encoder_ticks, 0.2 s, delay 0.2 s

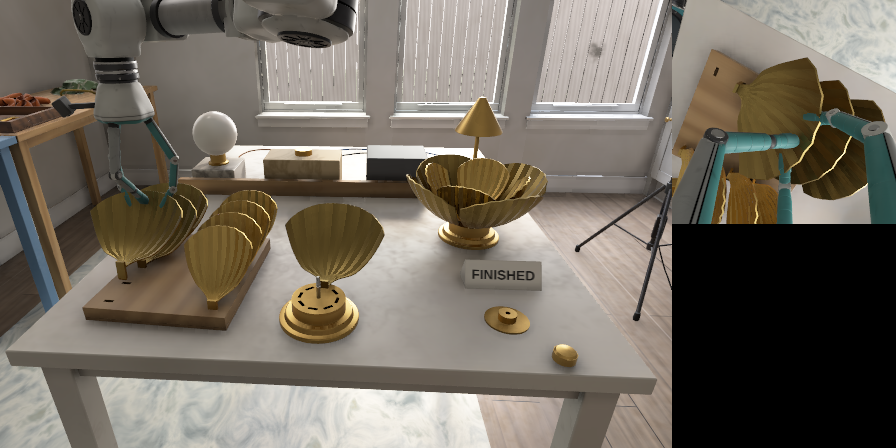R joints 71 22 -82 74 -105 88 -120, 543 -21 121, -4 1 -100, 99 -16 -4, 37, tips 0 12 187, 26 16 201, -26 16 201. Torso joints 461. Base. Camera -160 -340 418, 90 -1 -43, -2 -100 -1
2860,2297,1119,2891,856,3049,688,37,0,12,187,26,16,201,-26,16,201,461,0,0,2048

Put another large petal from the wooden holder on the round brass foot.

2890,2407,1166,3066,892,3129,1092,24,0,22,187,16,6,197,-19,7,198,461,0,0,2048
